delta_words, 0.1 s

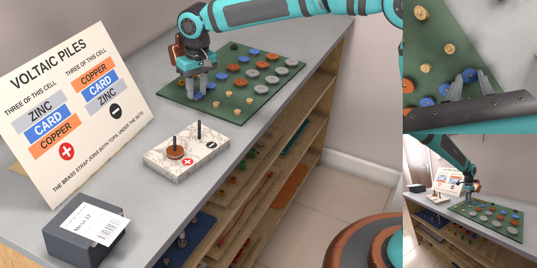R -8 744 1227, 0 100 0, -83 0 -55, 34. Camera 775, 0 59 81, 100 -1 0

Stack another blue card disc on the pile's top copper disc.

R left 1 up 17 near 1 close 10
